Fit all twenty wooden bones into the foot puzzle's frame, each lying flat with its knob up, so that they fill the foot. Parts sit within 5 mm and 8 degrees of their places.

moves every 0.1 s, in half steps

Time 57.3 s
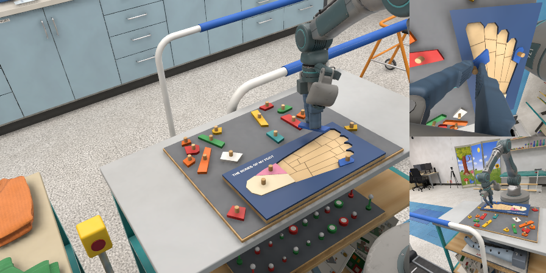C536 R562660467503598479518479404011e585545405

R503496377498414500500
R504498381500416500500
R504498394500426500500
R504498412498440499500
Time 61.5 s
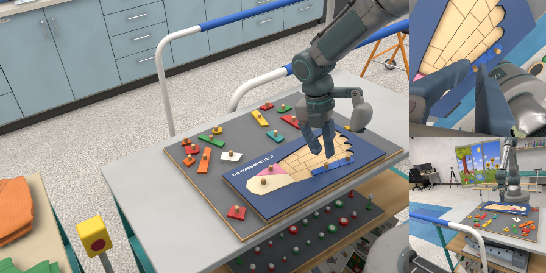C536 R563661442518598489582479446017e585537386

R479498611500488500500
R476498626500486500500
R473498633502484499500
R474498635502484499500
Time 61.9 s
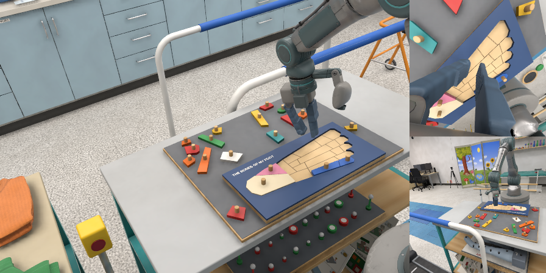C536 R558660466520597489586478454017e579545402

R474498632503484501500
R474498633503484501500
R476498634502484499500
R475500632502486499500
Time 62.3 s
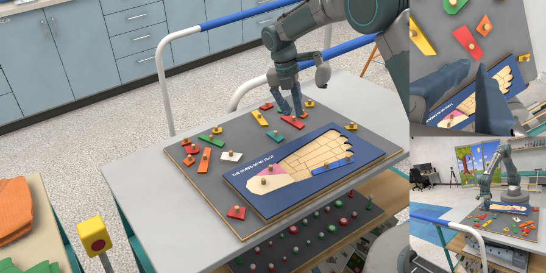C536 R554660490521597491590477463017e574558420

R478500615502486499500
R480500592504488500500
R487506562504492500500
R492512538503496501500
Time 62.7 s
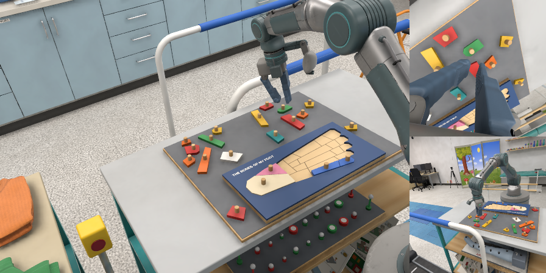C536 R549661513522597493593477471017e570573432

R496512517
R498506505
hold
hold
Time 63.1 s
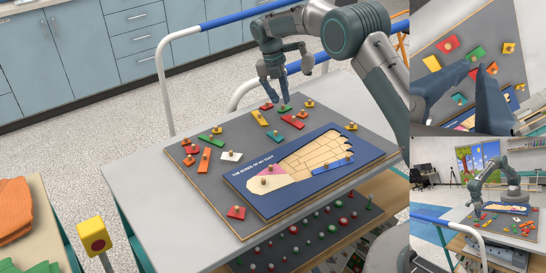C536 R549663515522597493593477472017e569576434

hold
R503508507502498499500
R506520515
R506530515
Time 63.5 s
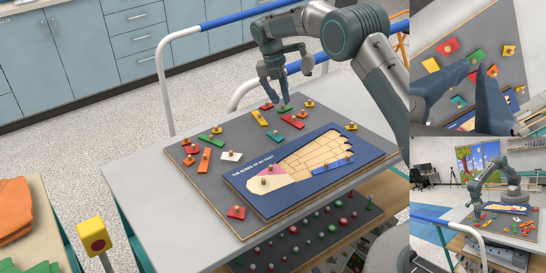C536 R549665517522597494593477472017e569578435

R505530507
R503524501
R501518497
R499514498
